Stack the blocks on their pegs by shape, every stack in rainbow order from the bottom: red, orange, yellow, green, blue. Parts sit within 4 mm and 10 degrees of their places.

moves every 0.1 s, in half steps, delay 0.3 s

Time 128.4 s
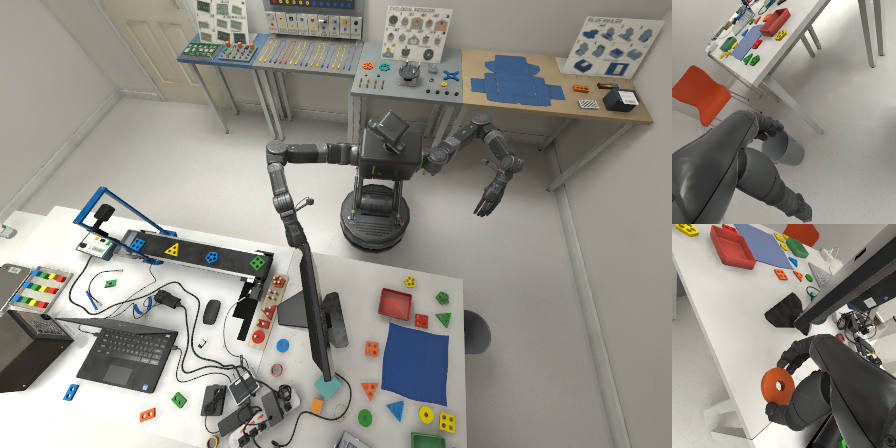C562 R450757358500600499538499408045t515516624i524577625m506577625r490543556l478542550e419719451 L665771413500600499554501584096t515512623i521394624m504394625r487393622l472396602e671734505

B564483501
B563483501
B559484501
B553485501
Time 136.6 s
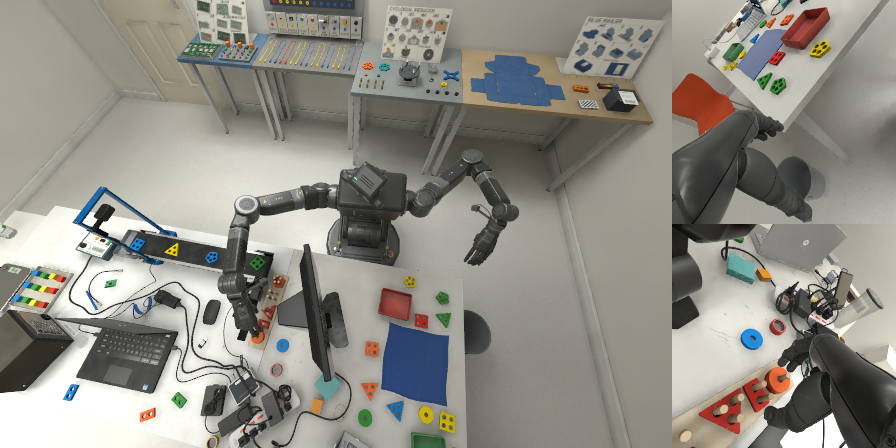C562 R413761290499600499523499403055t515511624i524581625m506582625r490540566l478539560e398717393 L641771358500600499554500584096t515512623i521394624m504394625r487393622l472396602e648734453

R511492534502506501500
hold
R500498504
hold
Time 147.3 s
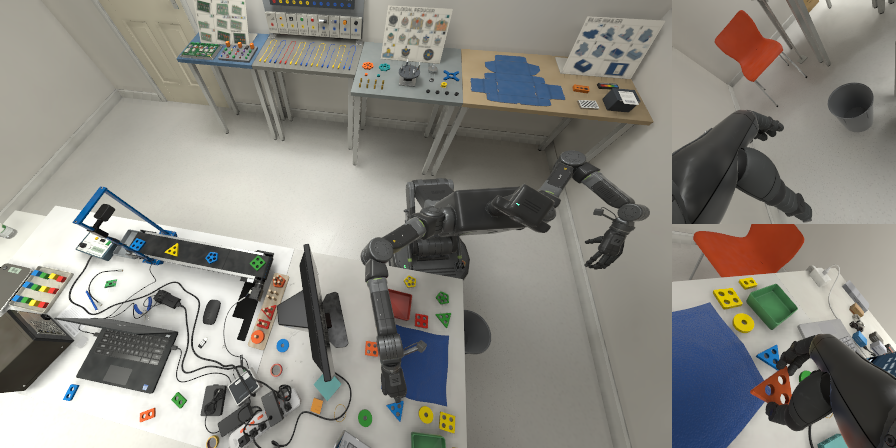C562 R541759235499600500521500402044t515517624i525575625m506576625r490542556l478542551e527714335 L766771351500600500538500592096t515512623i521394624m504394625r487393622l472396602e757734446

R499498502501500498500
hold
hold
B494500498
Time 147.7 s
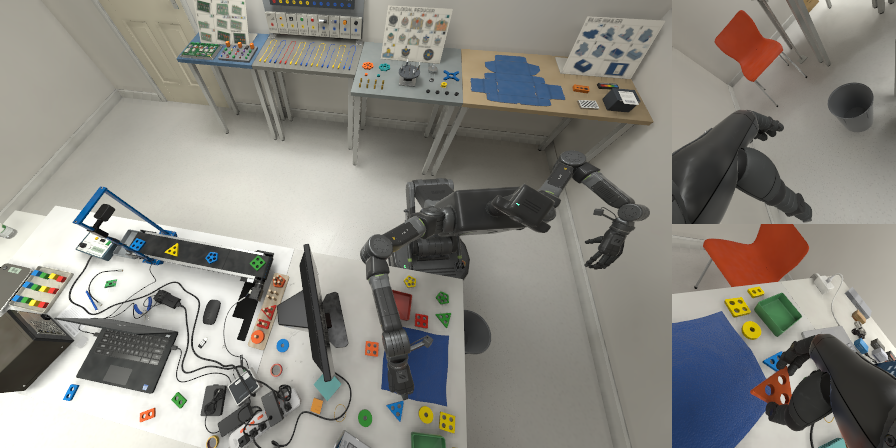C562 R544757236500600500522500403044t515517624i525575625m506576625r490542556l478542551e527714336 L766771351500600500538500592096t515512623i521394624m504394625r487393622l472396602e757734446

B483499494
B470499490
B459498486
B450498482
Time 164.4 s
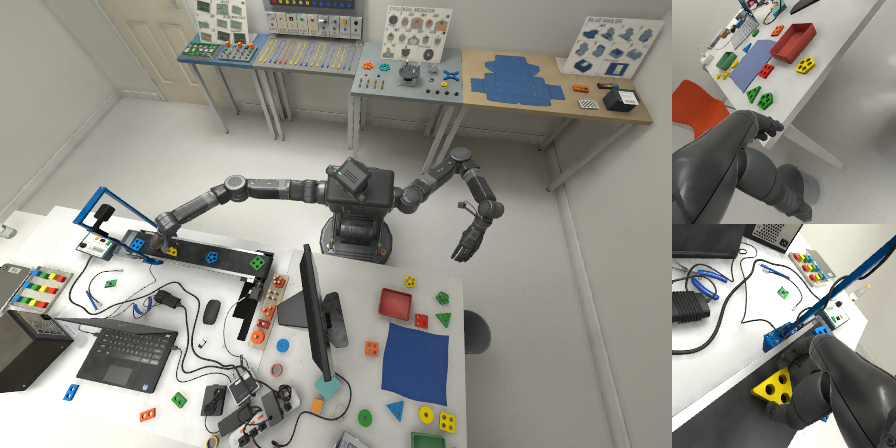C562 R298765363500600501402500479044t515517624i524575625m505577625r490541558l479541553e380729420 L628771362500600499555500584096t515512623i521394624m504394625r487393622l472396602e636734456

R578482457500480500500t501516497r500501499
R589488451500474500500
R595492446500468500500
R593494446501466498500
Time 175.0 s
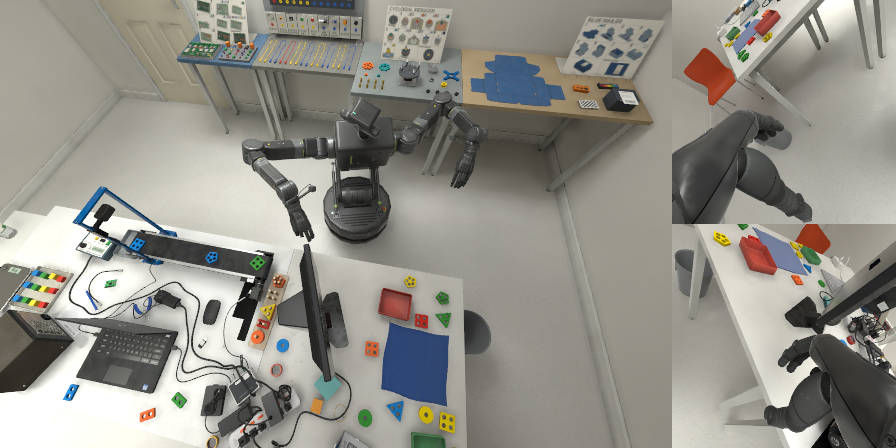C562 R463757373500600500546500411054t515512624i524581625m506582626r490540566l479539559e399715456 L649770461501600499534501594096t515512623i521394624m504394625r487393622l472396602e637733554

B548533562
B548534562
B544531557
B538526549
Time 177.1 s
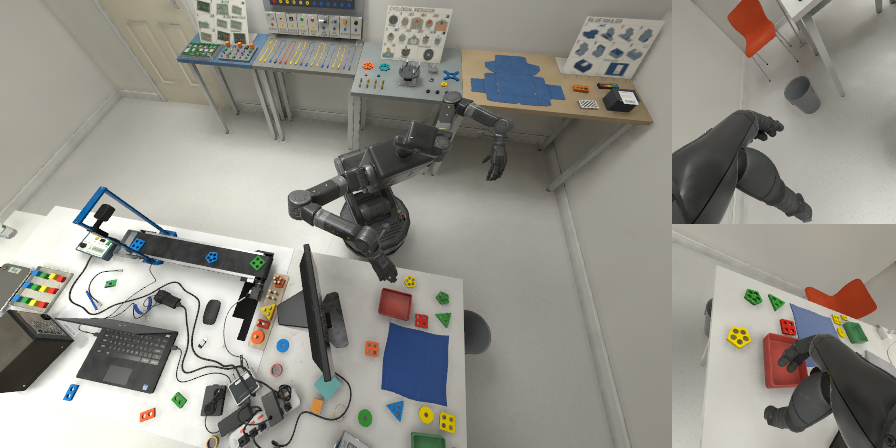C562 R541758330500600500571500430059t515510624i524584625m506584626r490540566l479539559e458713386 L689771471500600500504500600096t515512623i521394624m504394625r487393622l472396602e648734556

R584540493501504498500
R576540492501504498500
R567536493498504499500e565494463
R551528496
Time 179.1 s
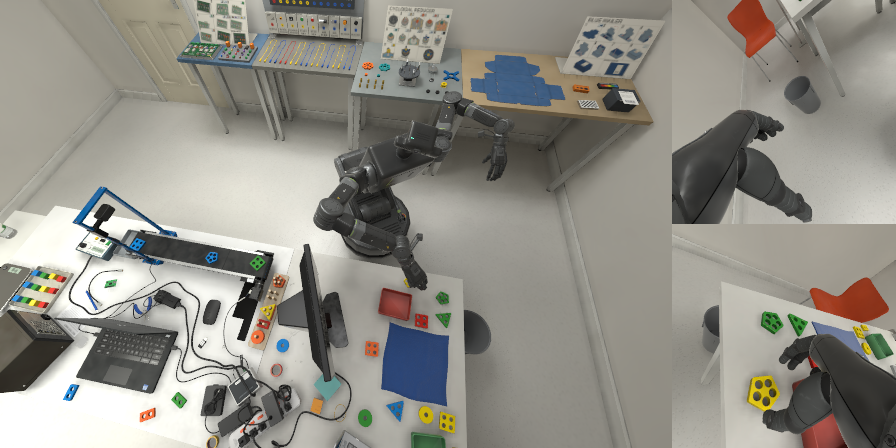C562 R572774327500600500567500426065t515507624i524587625m506586625r490540566l479539559e484704370 L690771471500600500504500600096t515512623i521394624m504394625r487393622l472396602e648734556

R499538502
R497530501
R497522501
R499512502
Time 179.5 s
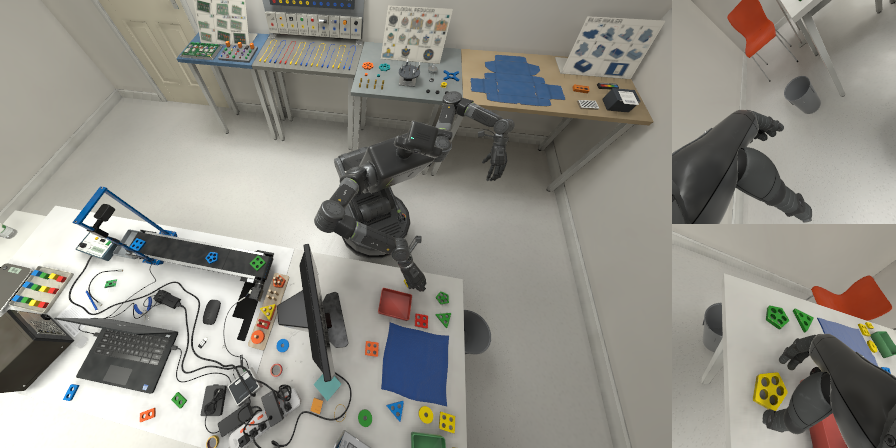C562 R572782328500600500567500426065t515507624i524587625m506586625r490540566l479539559e485707368 L690771471500600500504500600096t515512623i521394624m504394625r487393622l472396602e648734556

R499506502
hold
hold
Rt500503500i500497500m500497500
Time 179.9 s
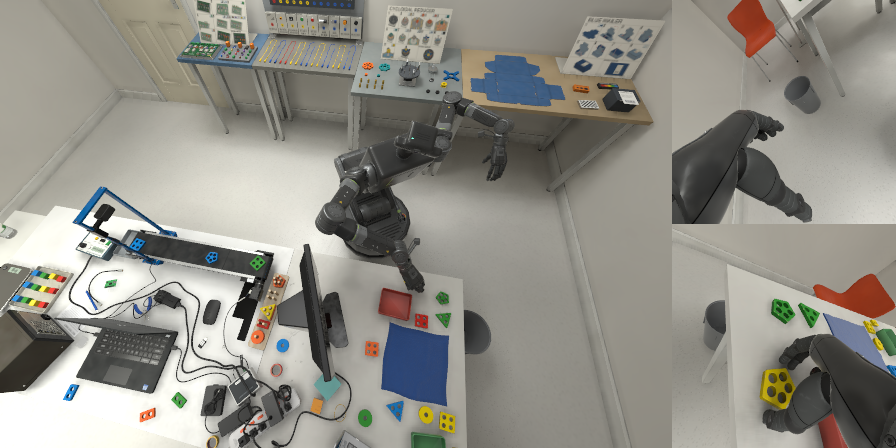C562 R573785328500600500567500426064t515507624i524587625m506586625r490540566l479539559e486708368 L690771471500600500504500600096t515512623i521394624m504394625r487393622l472396602e648734556

Rt500509500i500491500m500491500
Rt500512500i500488500m500488500
Rt500511500i500488500m500488500
Rt500503500i500499500m500499500
Rt501508499i499499500m500498499r500500498l500500498
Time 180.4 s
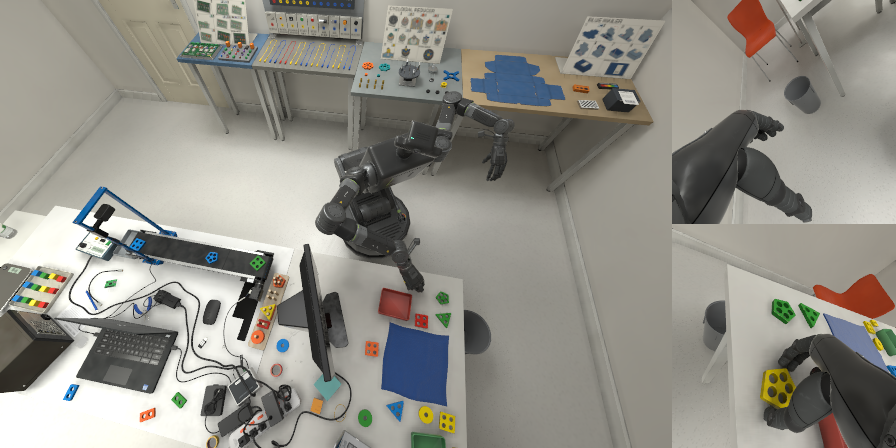C562 R573785328500600500567500426049t515515625i524579625m506579625r490540566l479539559e486708368 L690771471500600500504500600096t515512623i521394624m504394625r487393622l472396602e648734556

Rt501515497i499496499m500496498r500500497
Ri499494499m500494498l501500497
Rt501515497i499490498m500490498r500500497
Ri499490499r500500497l501501497
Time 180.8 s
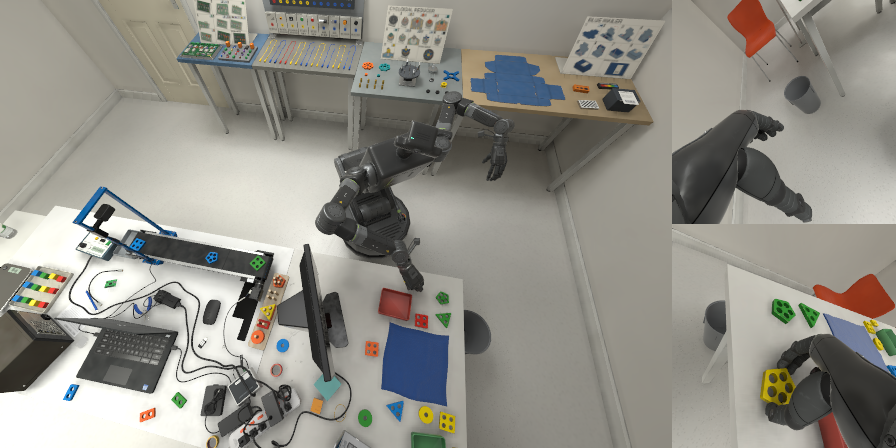C562 R572785328500600500567500426045t515517624i524577625m506578625r490540564l479539558e486708368 L690771471500600500504500600096t515512623i521394624m504394625r487393622l472396602e648734556

Rr500500497
Ri499492499m500492498r500500497l500500498
Rt500516498r500500497l500500498
hold
hold
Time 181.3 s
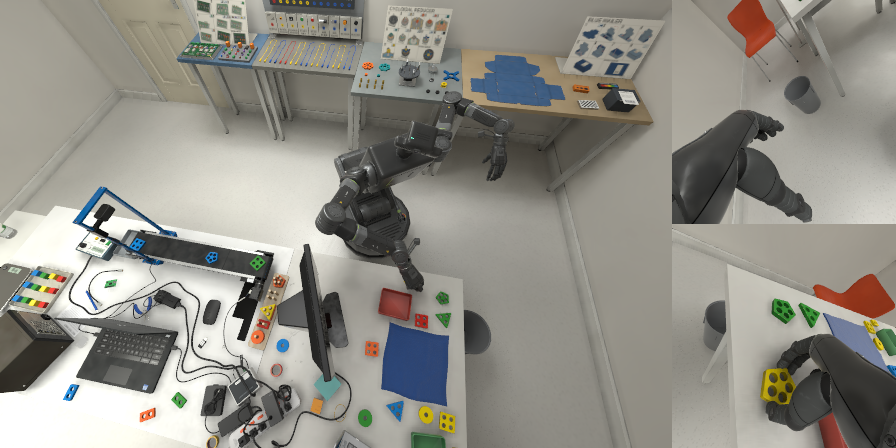C562 R572785328500600500567500426044t515517624i524576625m506577625r491540560l479540554e486708368 L690771471500600500504500600096t515512623i521394624m504394625r487393622l472396602e648734556

Rt501516497r499501499l500501499
hold
hold
R497484501r500501499l500501499
R497468497
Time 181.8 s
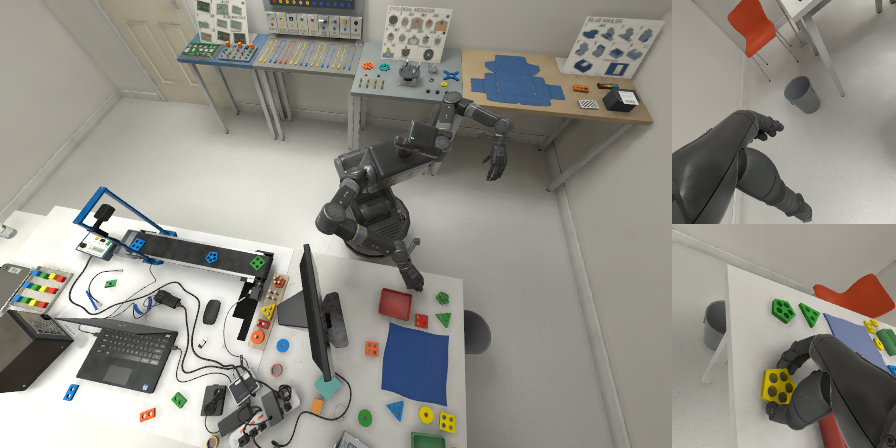C562 R572785328500600500567500426044t515517624i524576625m505577625r490541557l479541552e486708368 L690771471500600500504500600096t515512623i521394624m504394625r487393622l472396602e648734556

R496446481498498499500
R492434465500494500500r500502499
R486424446500488500500
R484424436500484500500
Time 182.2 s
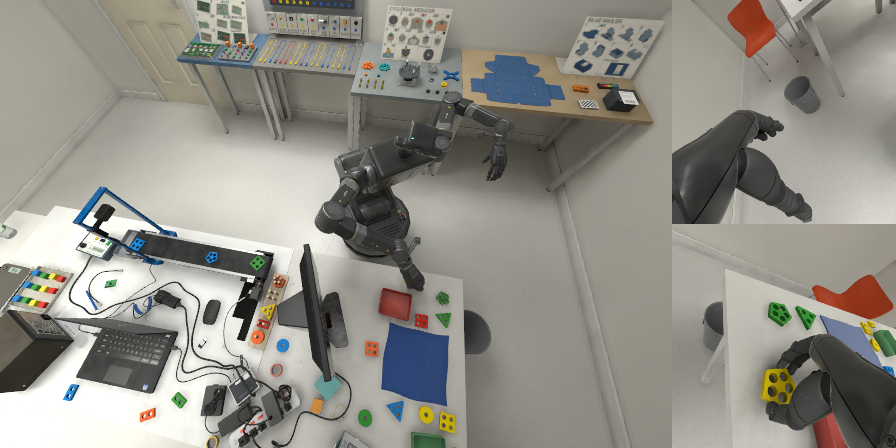C562 R572780326500600500568500426044t515517624i524576625m505577625r490542556l478542551e485706369 L690771471500600500504500600096t515512623i521394624m504394625r487393622l472396602e648734556

R484432436500484500500
R485440443500486500500
R489454455498490499500
R491466467498494499500
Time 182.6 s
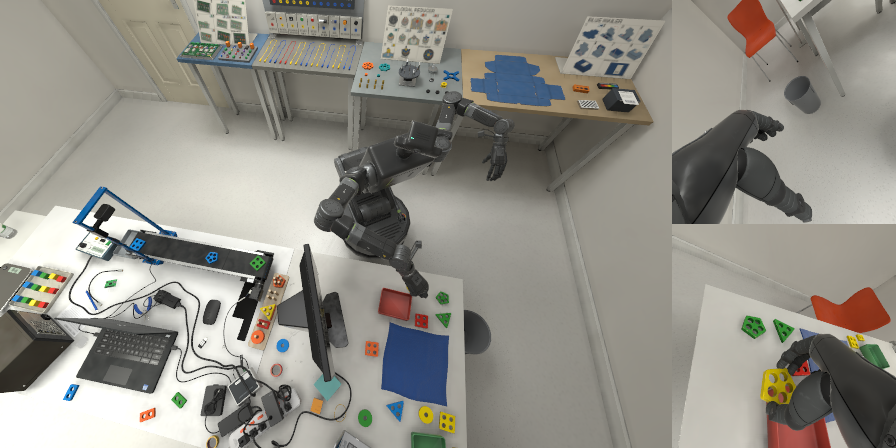C562 R569764313500600500575500433044t515517624i524576625m505577625r490543556l478542551e484706369 L690771471500600500504500600096t515512623i521394624m504394625r487393622l472396602e648734556

R494482483
hold
hold
hold
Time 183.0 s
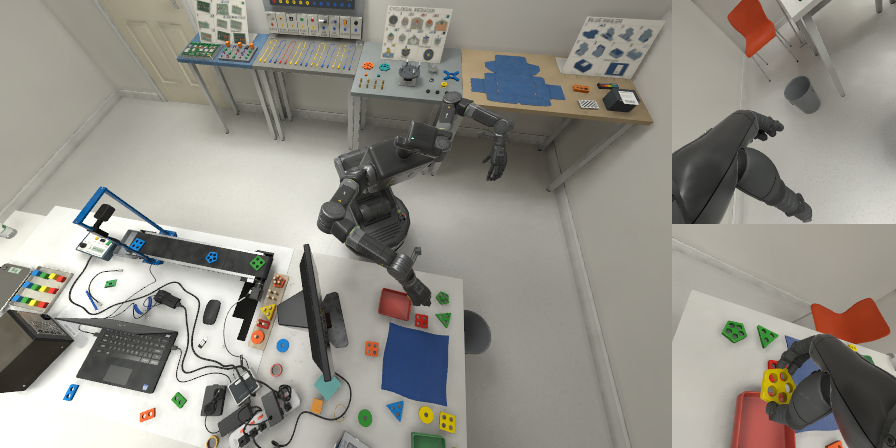C562 R568757306500600500578500437044t515517624i524576625m505577625r490543556l478542551e487707368 L690771471500600500504500600096t515512623i521394624m504394625r487393622l472396602e648734556

B503501496
B511505483
R500500500500498500500 B523511466
B534516450
R505504493 B542518440
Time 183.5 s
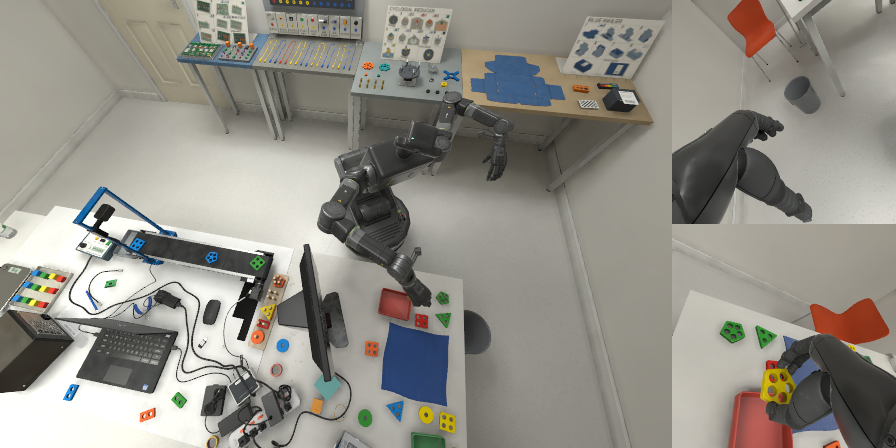C562 R567757305500600500577500437044t515517624i524576625m505577625r490543556l478542551e486707368 L690771469500600499505501600096t515512623i521394624m504394625r487393622l472396602e651734553

B546520434
B546520434
B541517441
B534514450
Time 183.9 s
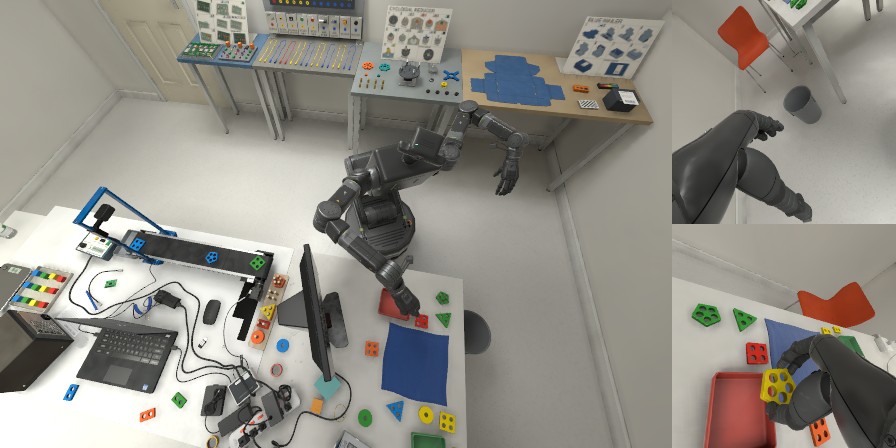C562 R551757294500600500567500426044t515517624i524576625m505577625r490543556l478542551e480707368 L698771437500600499521501598096t515512623i521394624m504394625r487393622l472396602e675734523

B522510466
B510505484
hold
hold
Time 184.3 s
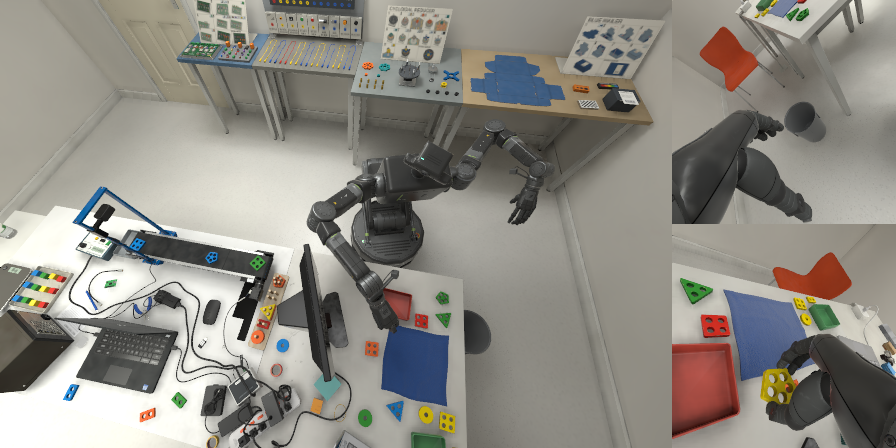C562 R532758284500600500554500416044t515517624i524576625m505577625r490543556l478542551e475707370 L701771401500600500537500593096t515512623i521394624m504394625r487393622l472396602e690734494

hold
hold
hold
hold
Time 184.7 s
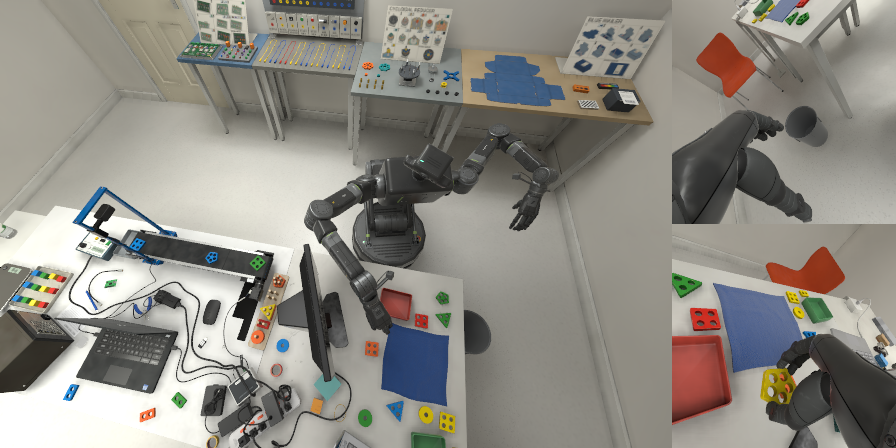C562 R530756285500600499553499415044t515517624i524576625m505577625r490543556l478542551e475707370 L701771399500600499538501593096t515512623i521394624m504394625r487393622l472396602e691734493

hold
hold
hold
R499474502
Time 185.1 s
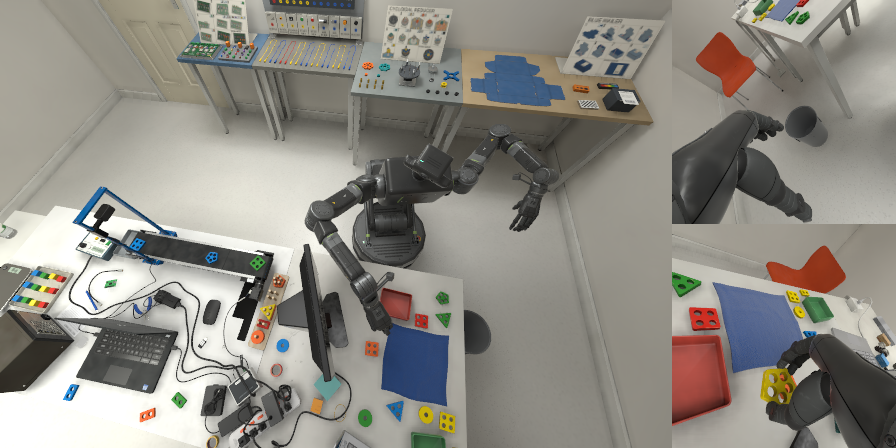C562 R530757284500600500553500415044t515517624i524576625m505577625r490543556l478542551e475707370 L701771398500600500538500593096t515512623i521394624m504394625r487393622l472396602e691734493

R497444503
R495414507
R495400509
R491392514
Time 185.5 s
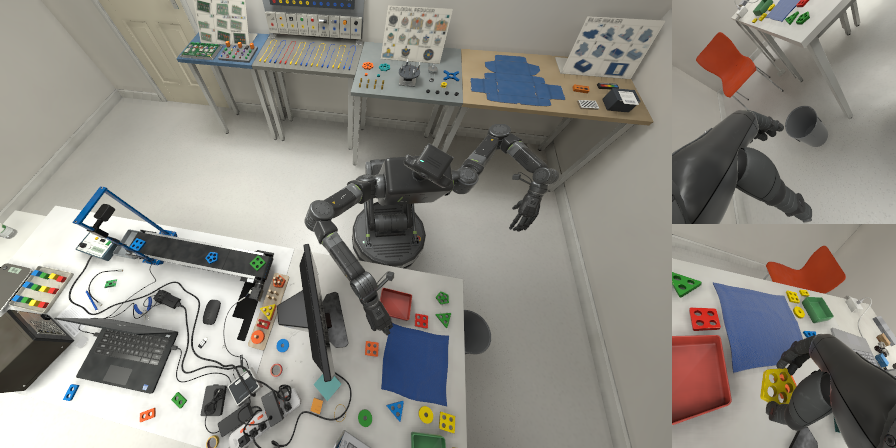C562 R530754284500600500553500415044t515517624i524576625m505577625r490543556l478542551e476705370 L701771398500600500538500593096t515512623i521394624m504394625r487393622l472396602e691734493

R485392516
R480394520
R478396524
R472398528
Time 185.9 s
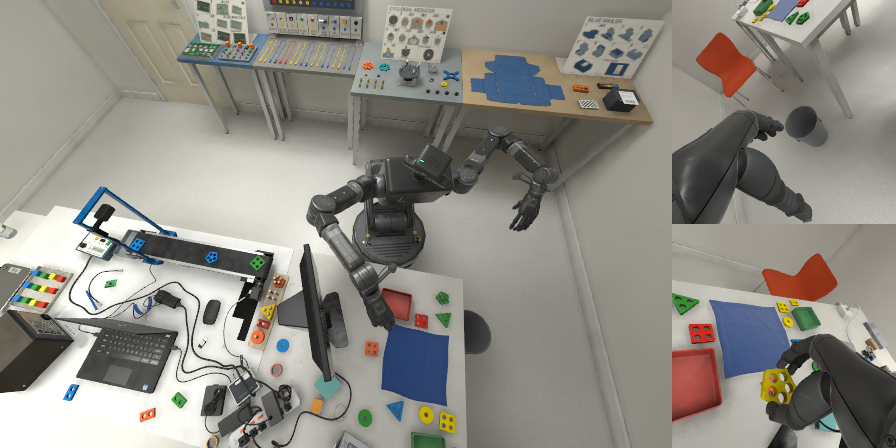C562 R528730286500600500553500415044t515517624i524576625m505577625r490543556l478542551e478698373 L701771398500600500538500593096t515512623i521394624m504394625r487393622l472396602e691734493

R466400532
R459402536
R453408540
R445416543
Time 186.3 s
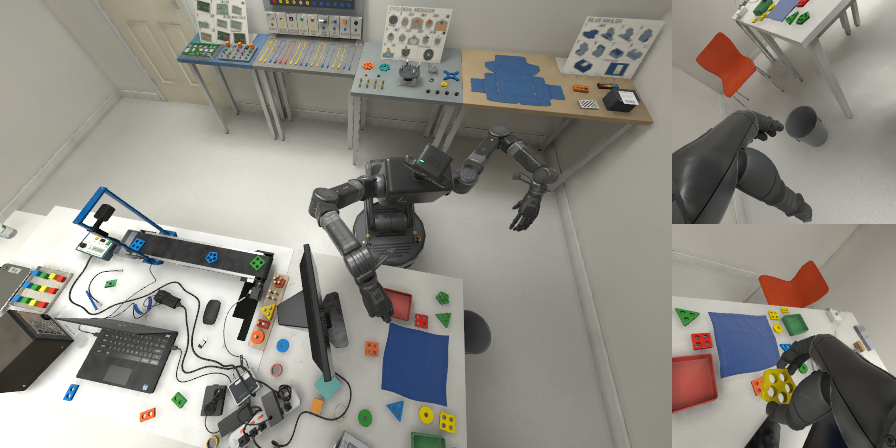C562 R524711291500600500553500415044t515517624i524576625m505577625r490543556l478542551e481691377 L701771398500600500538500593096t515512623i521394624m504394625r487393622l472396602e691734493

R439420547
R432430549t500516497i498492499m501493499
R425438551
R417450550
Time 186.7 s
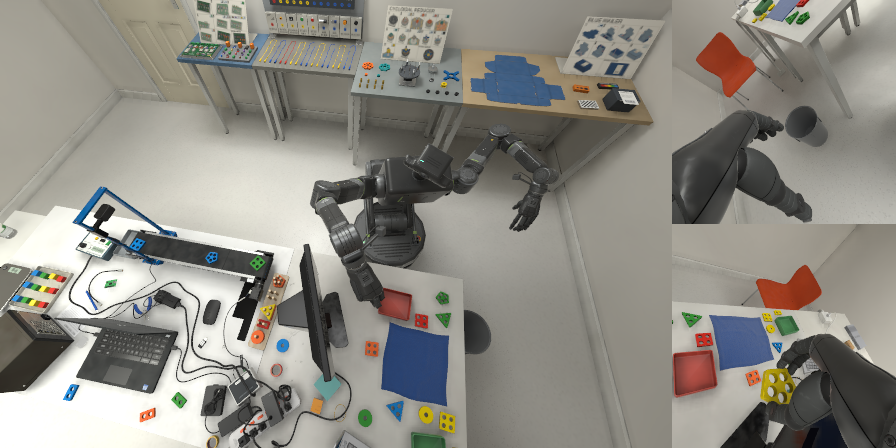C562 R513692299500600499553499415044t515517624i524576625m505577625r490543556l478542551e482686381 L701771398500600500538500593096t515512623i521394624m504394625r487393622l472396602e691734493

R412462550
R405476547
R401490546
R401506541
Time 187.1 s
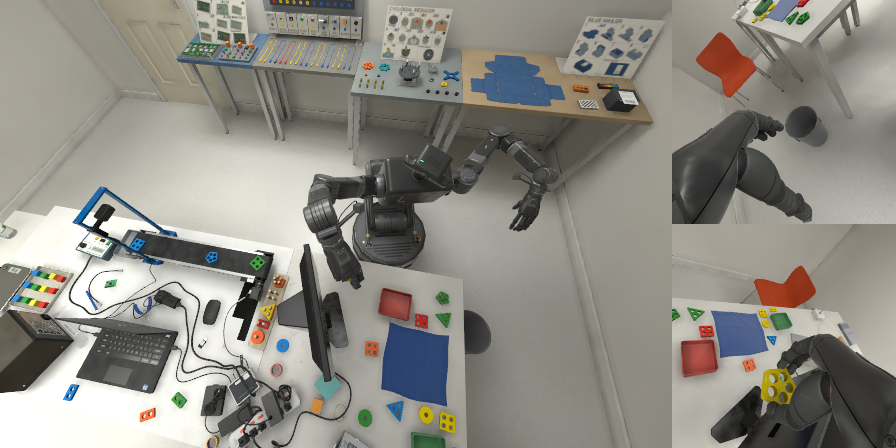C562 R497680310500600499553499415044t514517624i523576625m506577626r490543556l478542551e481683386 L701771398500600500538500593096t515512623i521394624m504394625r487393622l472396602e691734493

R402516540
R403530536
R407540531
R411552526
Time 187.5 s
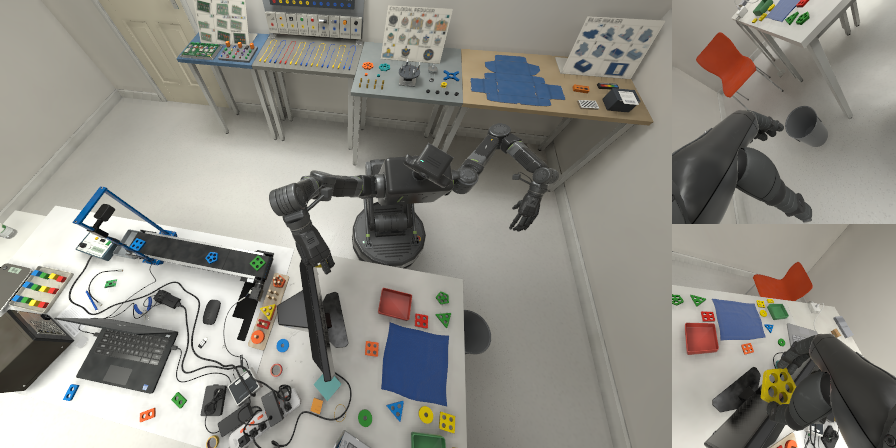C562 R473679320500600499553499415044t514518624i523576625m506577626r490543556l478542551e476685389 L701771398500600499538500593096t515512623i521394624m504394625r487393622l472396602e691734493

R414560523
R420568519
R427574517
R435580514t502516497m500491498
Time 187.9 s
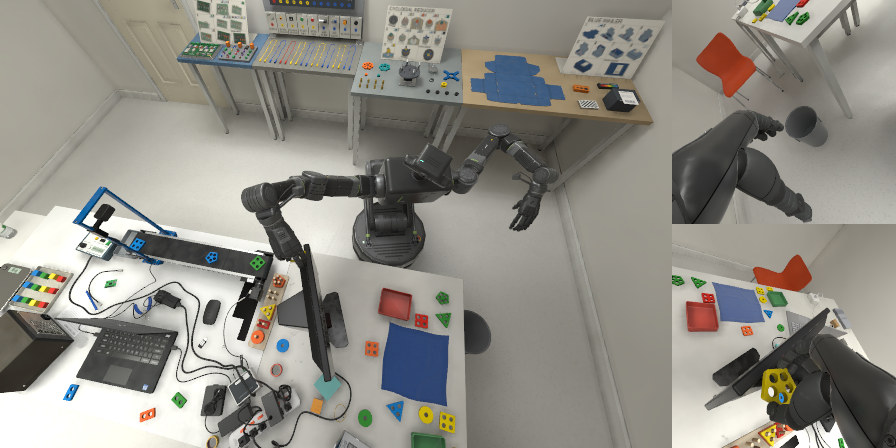C562 R456689325500600500553500415044t514518624i523576625m506577626r490543556l478542551e466692394 L701771398500600499538500593096t515512623i521394624m504394625r487393622l472396602e691734493

R441584510
R446590507
R451594505
R457596505
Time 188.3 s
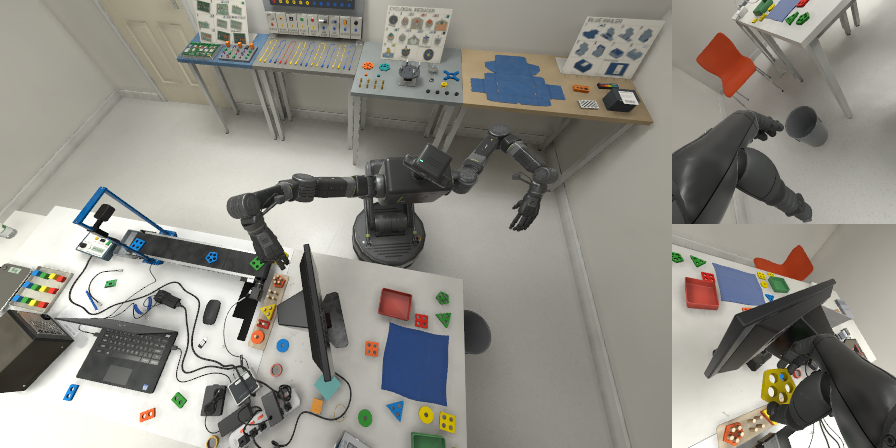C562 R440705329500600500553500415044t514517624i523576625m506577626r490543556l478542551e457704400 L701771398500600499538500593096t515512623i521394624m504394625r487393622l472396602e691734493

R464598505
R471600504
R476602502
R480604501
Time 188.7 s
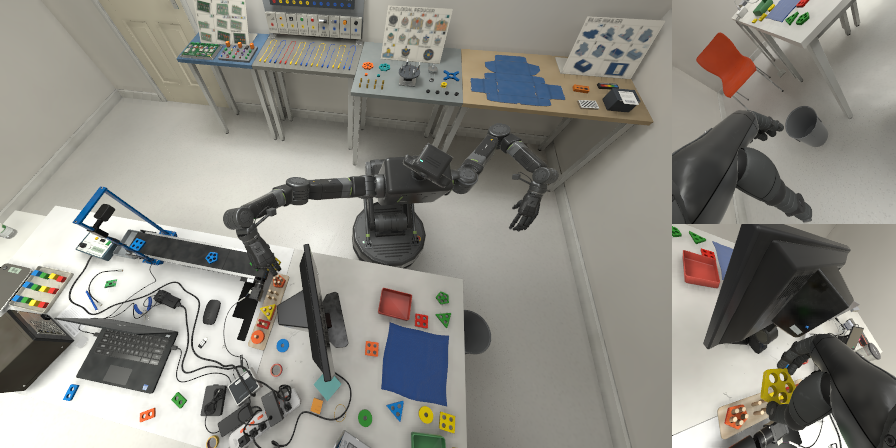C562 R430726330500600500553500415044t515517624i523576625m506577626r490543556l478542551e450716405 L701771398500600499538500593096t515512623i521394624m504394625r487393622l472396602e691734493

R485602501
R489596500
R494584500
R497566501
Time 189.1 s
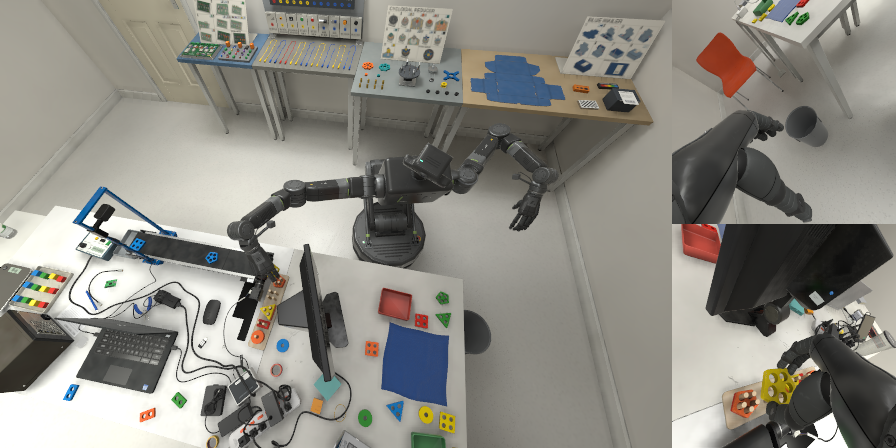C562 R425749330500600500553500415044t515517624i523576625m506577626r490543556l478542551e446728410 L701771398500600499538500593096t515512623i521394624m504394625r487393622l472396602e691734493

R499548502
R500522500
hold
hold
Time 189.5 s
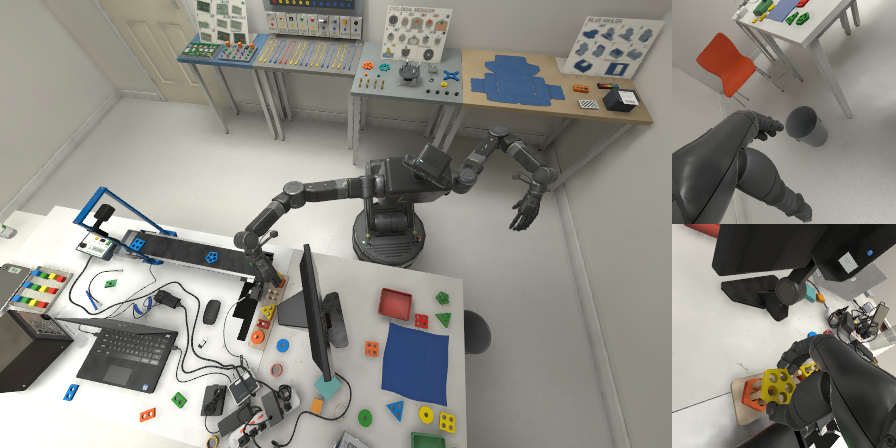C562 R423767330500600500553500415044t515517624i523576625m506577626r490543556l478542551e445734414 L701771398500600499538500593096t515512623i521394624m504394625r487393622l472396602e691734493

hold
R502498501
hold
R504500500502502501500
R505500498
R505504498
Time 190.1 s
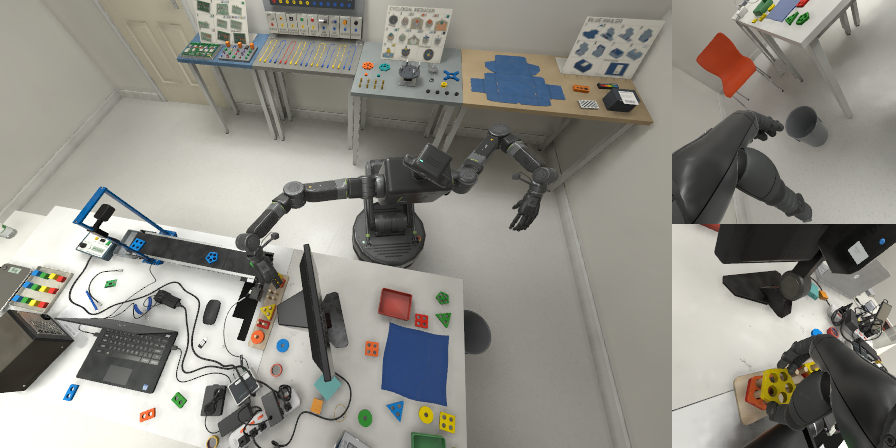C562 R423768330500600500553500415044t515517624i523576625m506577626r490543556l478542551e445735414 L701771398500600499538500593096t515512623i521394624m504394625r487393622l472396602e691734493

R503508499
R500508500
R500506500
R502508501
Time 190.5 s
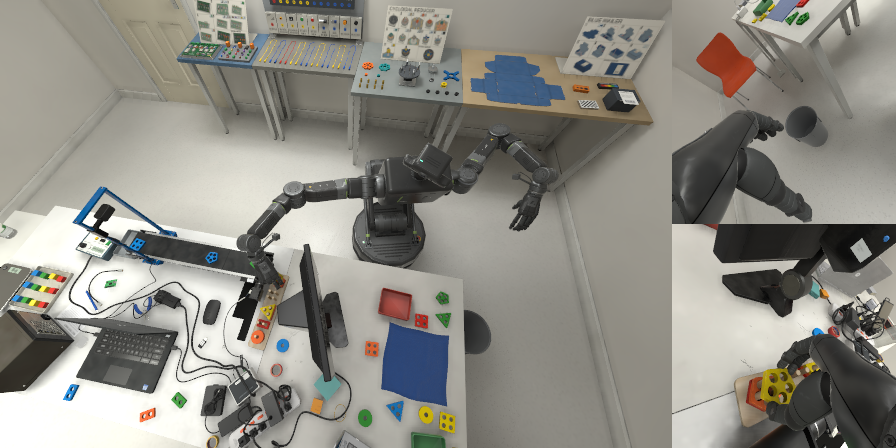C562 R424770329500600501552501415044t515517624i523576625m506577626r490543556l478542551e445735414 L701771398500600499538500593096t515512623i521394624m504394625r487393622l472396602e691734493

R502508501
R502508501
R502508501
R502508501
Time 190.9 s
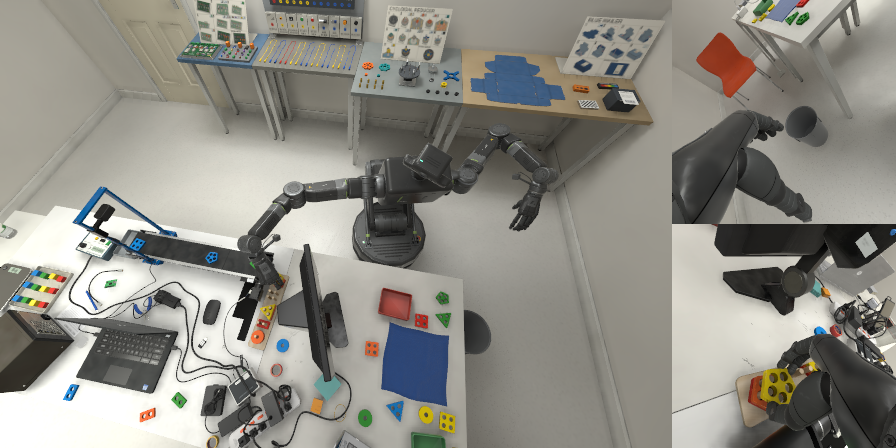C562 R424772330500600501552500415044t515517624i523576625m506577626r490543556l478542551e445735414 L701771398500600499538500593096t515512623i521394624m504394625r487393622l472396602e691734493

R500508500
R500508500
R502508501
R502508501
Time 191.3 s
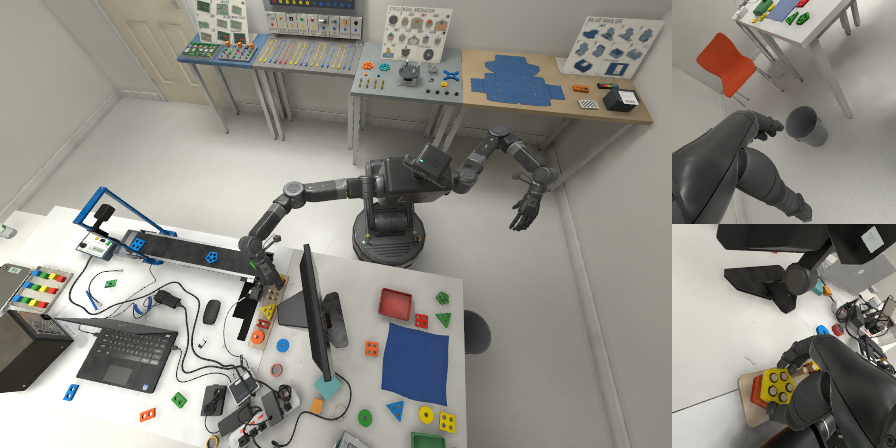C562 R424774330500600500552500415044t515517624i523576625m506577626r490543556l478542551e444736415 L701771398500600499538500593096t515512623i521394624m504394625r487393622l472396602e691734493

R502508501
R500508500
R502508501
hold
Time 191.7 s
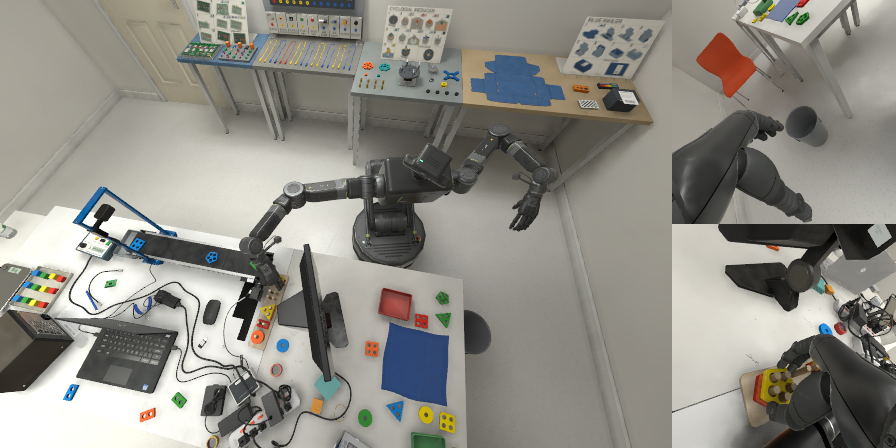C562 R424776330500600501552501415044t515517624i523576625m506577626r490543556l478542551e444737415 L701771398500600499538500593096t515512623i521394624m504394625r487393622l472396602e691734493

hold
hold
R500498500
Rt501512498i499493499m501494498
